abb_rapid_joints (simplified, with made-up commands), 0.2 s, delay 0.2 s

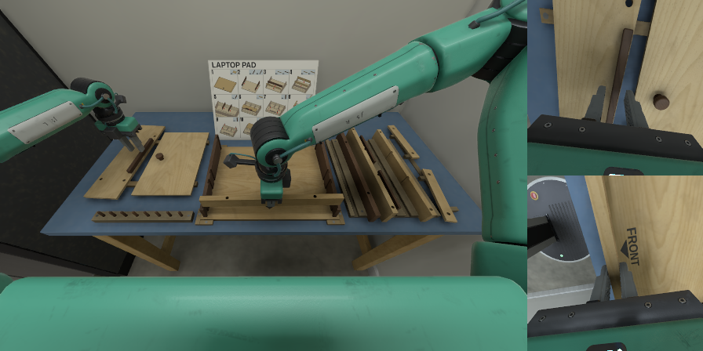R joints 116 17 -113 126 -77 66 11, 381 -19 78, 0 -3 -100, 100 0 0, 15. L joints 85 64 -86 86 -92 89 18, 620 480 49, 0 0 -100, -7 -100 0, 29. Torso joints 585. Base. Head 0 52. Camera 131 2 504, 62 0 -79, 0 -100 0
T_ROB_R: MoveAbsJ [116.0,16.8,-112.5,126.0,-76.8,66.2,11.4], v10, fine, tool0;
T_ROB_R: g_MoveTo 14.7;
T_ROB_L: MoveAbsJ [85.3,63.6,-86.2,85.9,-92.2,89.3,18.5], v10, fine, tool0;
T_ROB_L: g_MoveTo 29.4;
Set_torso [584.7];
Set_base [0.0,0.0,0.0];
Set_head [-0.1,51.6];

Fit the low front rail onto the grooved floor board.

T_ROB_R: MoveAbsJ [114.7,16.1,-113.7,126.1,-78.9,65.2,12.5], v50, fine, tool0;
T_ROB_R: g_MoveTo 0.0;
Set_base [0.0,-0.1,0.0];
